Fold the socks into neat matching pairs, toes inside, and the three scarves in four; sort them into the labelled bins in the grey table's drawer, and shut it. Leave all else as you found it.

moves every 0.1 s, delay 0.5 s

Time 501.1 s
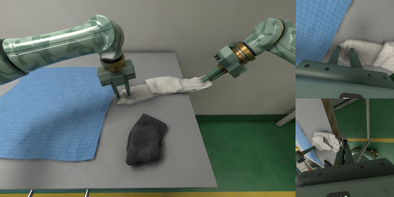C547 R552579340443582501582557501005e613543274 L473584328505600501594495533029e407535292 E500548

hold
L502501500500500499494
L503502500
hold
hold
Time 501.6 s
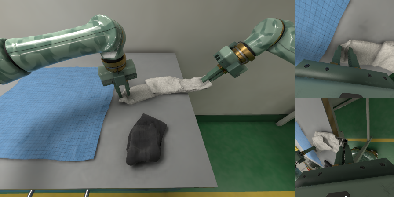C547 R552579340443582500582557501005e613543274 L474584328504600501594496533016e408535293 E500548

hold
L501502499500500500494
L501502499500500500494
hold
hold
hold
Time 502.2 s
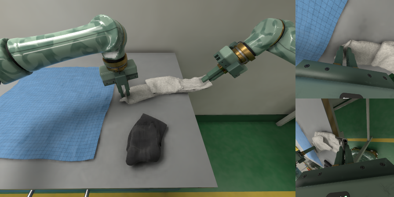C547 R552579340443582501582557501005e613543274 L474584328505600502594495533011e408535293 E500548

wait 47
R498499500 L498498499
R497499500 L496495499
R496499499 L494492500
R494499499 L492490500500501499500
R492500499 L490491500
R490500499 L488492500
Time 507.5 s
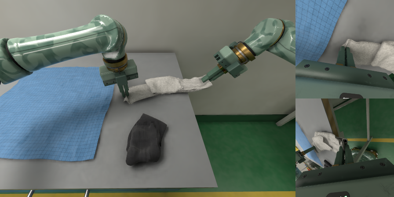C547 R552579340443582500582557501005e613543274 L474584328505600502594495533002e408535293 E500548

R489499499 L487493501
R488499500 L487494502
R487499500 L486495502
R487499499 L487496502
R488499499 L488497502
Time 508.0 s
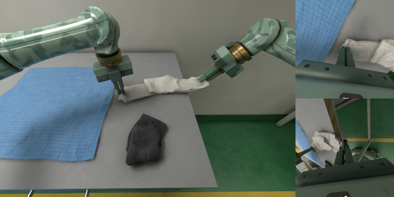C547 R548579340443582500582557501005e612543275 L469580328506600501594494532002e404533291 E500548

R491499500 L490498502500500501500
R495499500 L494499501
R498499499
hold
hold
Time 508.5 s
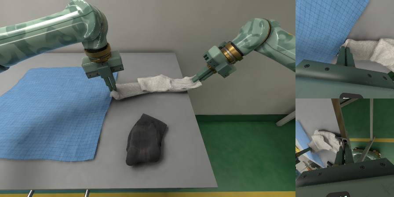C547 R541579340443582501582557501005e609544277 L462577330506600501594494532002e400532289 E500548

L502495500
L503490501500502499500
L504487502500503499500
L505486502499503499500
L507486502499503499500
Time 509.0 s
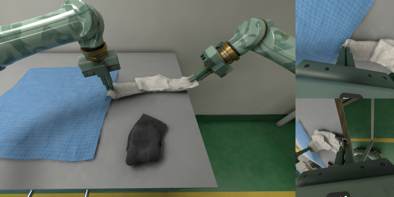C547 R540579340443582501582557501005e609544278 L461577330505600501595495532002e399532289 E500548

L509486503500503499500
L510486503500503501500
L511487504500502502500
L514487505500502503500
L516487505501503503500
